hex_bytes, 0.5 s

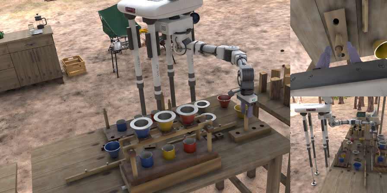R 430 866 1410, 1 100 0, -33 0 94, 41. Base. Camera 1010, -5 45 89, 99 12 0

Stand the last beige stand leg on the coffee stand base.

7FF7FE99C800800800E90800800800
